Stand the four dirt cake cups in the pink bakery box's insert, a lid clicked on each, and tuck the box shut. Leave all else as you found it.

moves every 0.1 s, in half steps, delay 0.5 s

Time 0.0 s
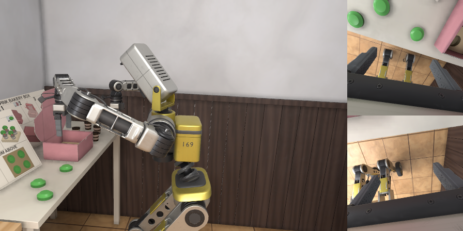C514 R425614649500600500499500600110e486564687 L385598558500600500499500600110e423554498

hold
R500496500 L500496500
R500486500e500486500 L500486500e500486500
R500470500e500470500 L500470500e500470500
R500458500e500458500 L500458500e500458500
R500450500e501452498 L500450500e502454501
R500450500e501452498 L500450500e502454501
R500454500e500456500 L500454500e502456501
R500458500e500458500 L500458500e500458500
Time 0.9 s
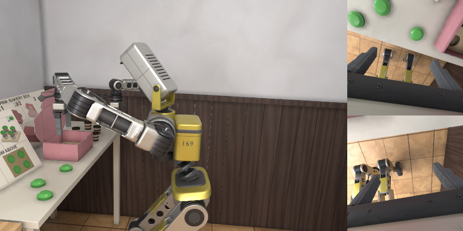C514 R425611649500600500499500600110e486561687 L385594558500600500499500600110e423551498

R500460500e500460500 L500460500e500460500
R500462500e500462500 L500462500e500462500
R500462500e500462500 L500462500e500462500
R500462500e500462500 L500462500e500462500
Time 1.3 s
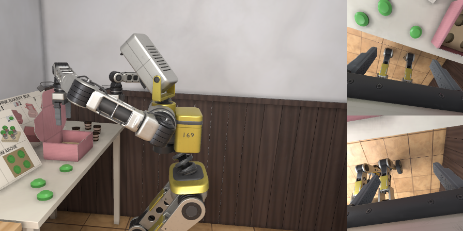C514 R425600649500600500499500600110e486550687 L385584558500600500499500600110e424541498

R500462500e500462500 L500462500e500462500
R500466500e499464502 L500464500e498464499
R500472500e498466503 L500472500e497464498
R500486500e499480502 L500488500e497478498
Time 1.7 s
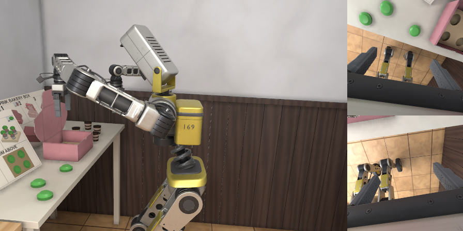C514 R425591649500600500499500600110e486542687 L385575558500600500499500600110e424532498

L500498500
hold
hold
hold
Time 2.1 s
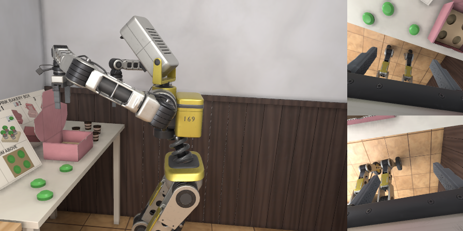C514 R425584649500600500499500600110e486534687 L385567558500600500499500600110e423524498

L501498467
L499498433
L498498412
L499500408
